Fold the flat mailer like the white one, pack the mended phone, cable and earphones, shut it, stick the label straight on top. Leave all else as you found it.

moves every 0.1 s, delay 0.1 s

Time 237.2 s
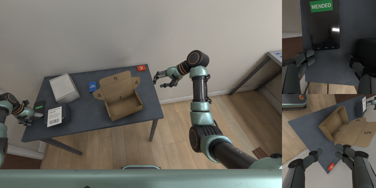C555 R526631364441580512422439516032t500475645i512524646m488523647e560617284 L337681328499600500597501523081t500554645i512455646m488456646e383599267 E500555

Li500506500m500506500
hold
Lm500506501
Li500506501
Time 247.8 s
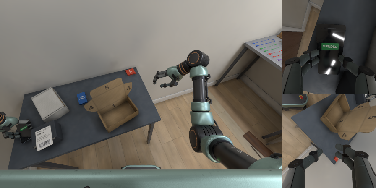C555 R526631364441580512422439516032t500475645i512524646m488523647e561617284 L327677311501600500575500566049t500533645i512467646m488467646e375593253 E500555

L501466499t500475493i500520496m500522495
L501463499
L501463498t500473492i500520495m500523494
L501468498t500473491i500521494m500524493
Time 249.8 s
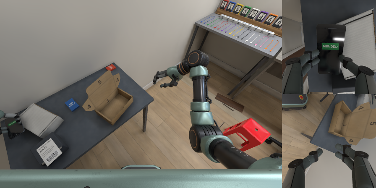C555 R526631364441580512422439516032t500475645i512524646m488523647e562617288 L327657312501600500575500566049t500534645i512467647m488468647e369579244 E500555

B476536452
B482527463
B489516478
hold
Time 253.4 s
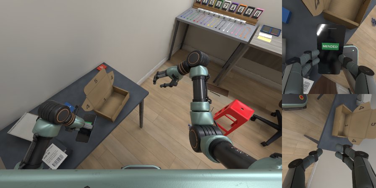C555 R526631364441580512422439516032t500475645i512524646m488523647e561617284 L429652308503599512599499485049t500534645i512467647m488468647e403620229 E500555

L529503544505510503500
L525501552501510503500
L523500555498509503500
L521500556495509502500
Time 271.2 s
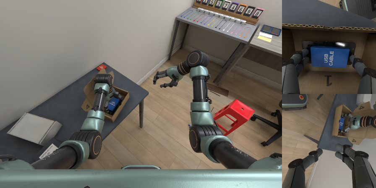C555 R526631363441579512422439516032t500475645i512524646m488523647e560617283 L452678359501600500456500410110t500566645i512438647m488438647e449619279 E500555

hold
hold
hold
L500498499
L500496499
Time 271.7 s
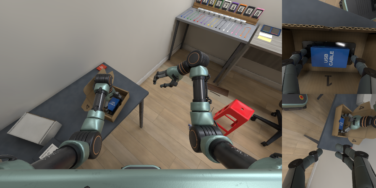C555 R526631363441579512422439516032t500475645i512524646m488523647e560617283 L452678359501600500456500410114t500567645i512435647m488435647e449619279 E500555

L500489499
L500479499
L500469499
L500462499
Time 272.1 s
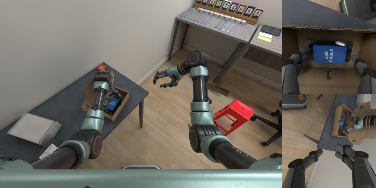C555 R526631363441579512422439516032t500475645i512524646m488523647e560617283 L452672359501600500456500410114t500567645i512435647m488435647e449619279 E500555

L500462499
L500469500
L499481499
L499492499
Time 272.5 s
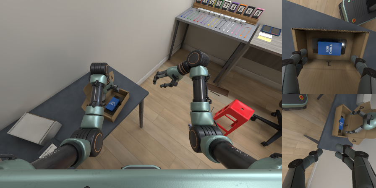C555 R526631363441579512422439516032t500475645i512524646m488523647e560617283 L452659359501600500456500410114t500567645i512435647m488435647e450618281 E500555

hold
L500499499
hold
R505500498500501499500 L499498493501500500500
R514502498500501498500 L496496483502500500500
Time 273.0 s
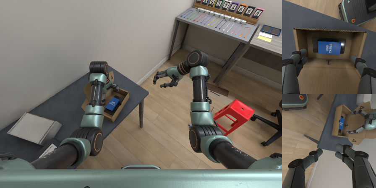C555 R526631363441580512422439516032t500475645i512524646m488523647e560617283 L452658359501600500456500410114t500567645i512435647m488435647e450617281 E500555

R528505497499503496500 L492494468505500501500
R541508496499504494500 L488491455508500501500
R550510495499505493500 L486490444510501500500
R555511495499506492500 L485489440512501500500
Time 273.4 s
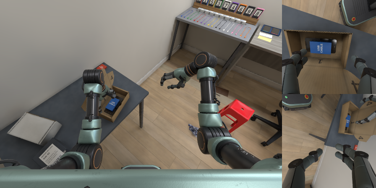C555 R539634363447583514419445520032t500475645i512524646m488523647e568617282 L448655345500600509456508410114t500567645i512435647m488435647e450624268 E500555

R556510495498506492500 L484489439513500501500
R555511495498506492500 L482489440512500500500
R552511496499506492500 L481489445509500499500
R542509497499505493500 L481491458504500498500
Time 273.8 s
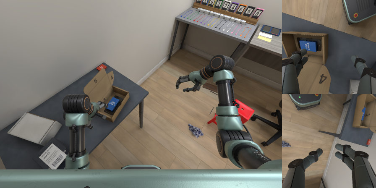C555 R562639361457589516416455529032t500475645i512524646m488523647e583616279 L441651321500597526455524414114t500567645i512435647m488435647e444630238 E500555

R535507498499504494500 L481494468501500498500
R533507498499503494500 L480496474498501497500
R533506498499503494500 L476497483493501498500
R533506497499504494500 L471497491488500499500
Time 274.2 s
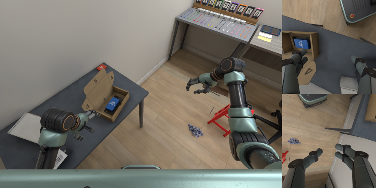C555 R578643361466593516414462534032t500475645i512524646m488523647e593613276 L434648308503596527456525414114t500567645i512435647m488435647e416624222 E500555

R535507497500504494500 L466498497486500500500
R543509497500505493500 L457498502485500501500
R551510496499506492500 L447498507485500503500
R556511495499506491500 L447498517489500503500
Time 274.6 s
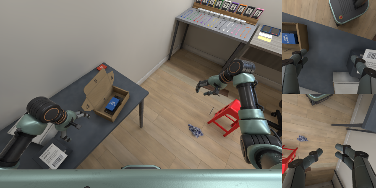C555 R594646360475595517413470540032t500475645i512524646m488523647e600610273 L418648307502600507456507411114t500567645i512435647m488435647e386608231 E500555

R556512495499506491500 L454499529494500501500
R557512495499506491500 L468499542
R557512496499506491500 L481499553500500501500
R557512497499506491500 L491500560501500501500
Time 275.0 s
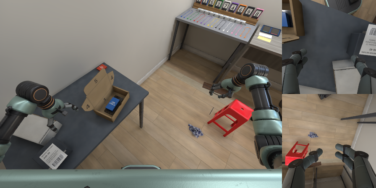C555 R618651358489598517414482547032t500475645i512524646m488523647e608605271 L401648321501600499456500410114t500567645i512435647m488435647e380602243 E500555

R557512497498507491500 L495499563
R556511496498507490500 L495499562
R555511495499506490500 L495499560
R545509495499505492500 L496499549
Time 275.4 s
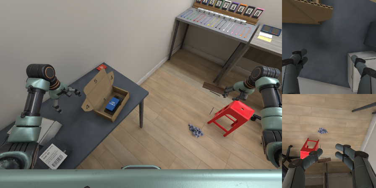C555 R641657357503599515417494556032t500475645i512524646m488523647e611601273 L398648346501600499456499410114t500567645i512435647m488435647e398612267 E500555

R532505496500504494500 L497499536
R516502498 L498499518
L499499506
R500498498500500499500 L500499500501500500500
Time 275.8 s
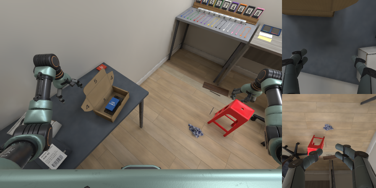C555 R653659356510599514419499559032t500475645i512524646m488523647e612598275 L397648358500600499456499410114t500567645i512435647m488435647e406608282 E500555

hold
hold
B500499503
B501496508
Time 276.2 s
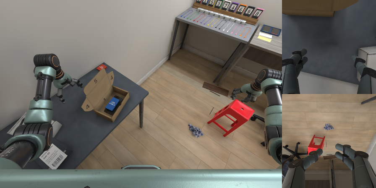C555 R653659356510598514419500559032t500475645i512524646m488523647e613598275 L397648359500600500456500410114t500567645i512435647m488435647e407608282 E500555

B502493515
B502490523
B503487530
B504484537
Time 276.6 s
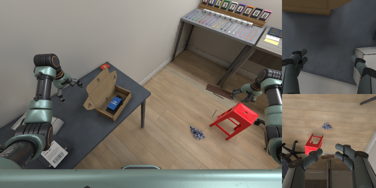C555 R653659356510598514419500559032t500475645i512524646m488523647e613598274 L397648359500600500456500410114t500567645i512435647m488435647e407608283 E500555

B504481543
B505478550
B506476555
B507474560
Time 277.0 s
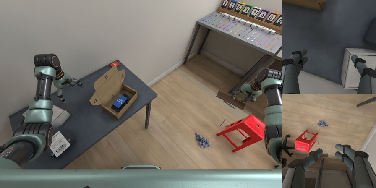C555 R653659356510598514419500559032t500475645i512524646m488523647e612598273 L397648359500600500456500410114t500567645i512435647m488435647e407608284 E500555

B507472566
B508469571
B509467576
B509466578
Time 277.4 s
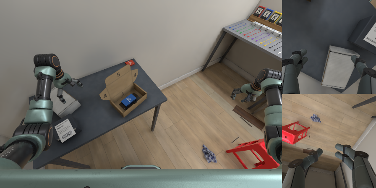C555 R653659356510598514419500559032t500475645i512524646m488523647e612598272 L397648359500600500456500410114t500567645i512435647m488435647e407608285 E500555

B510465582
B510463587
B510463586
B510463587
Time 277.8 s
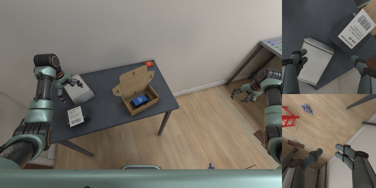C555 R653659356510598514419500559032t500475645i512524646m488523647e612598272 L397648359500600500456500410114t500567645i512435647m488435647e407608285 E500555

B511462589
B511461591
B511461588
B511461589
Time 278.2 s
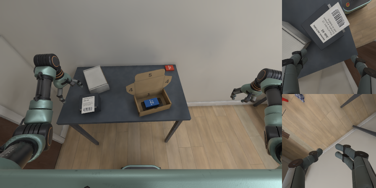C555 R653659356510598514419500559032t500475645i512524646m488523647e612598272 L397648359500600500456500410114t500567645i512435647m488435647e407608285 E500555

B510463586
B510464586
B510465583
B510466579
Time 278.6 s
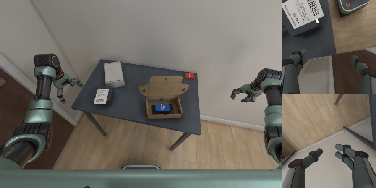C555 R653659356510598514419500559032t500475645i512524646m488523647e612598272 L397647359500600500456500410114t500567645i512435647m488435647e406608285 E500555

B509467576
B508469571
B507471568
B507473562
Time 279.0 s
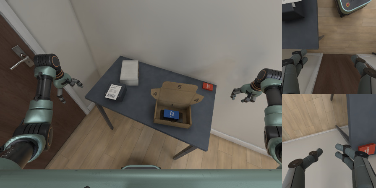C555 R653659356510598514419500559032t500475645i512524646m488523647e612598272 L397647359500600500456500410114t500567645i512435647m488435647e406608284 E500555

B506476556
B505478550
B504481544
B504484537
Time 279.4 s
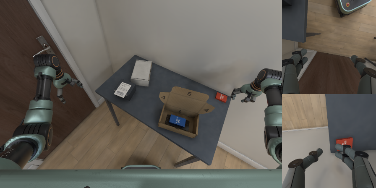C555 R653659356510598514419500559032t500475645i512524646m488523647e612598273 L397648359500600500456500410114t500567645i512435647m488435647e406608283 E500555

B503488529
B502490523
B501493516
B501496509
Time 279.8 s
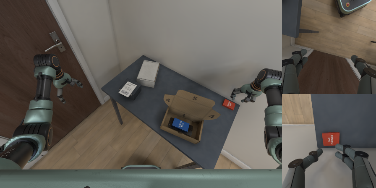C555 R653659356510598514419500559032t500475645i512524646m488523647e612598275 L397648359500600500456500410114t500567645i512435647m488435647e406608282 E500555

hold
hold
hold
R499502499t500491500i500509500m500510500
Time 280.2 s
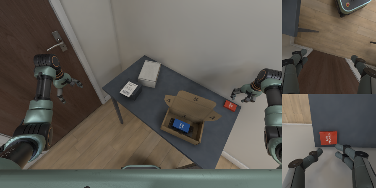C555 R653659356510598514419500559032t500475645i512524646m488523647e612598275 L397648359500600500456500410114t500567645i512435647m488435647e407608282 E500555

R500506498t500483500i500517500m500518500
R501508499t500476500i500524500m500524500
R501507499500501500500t500478500i500522500m500523500
R500504499
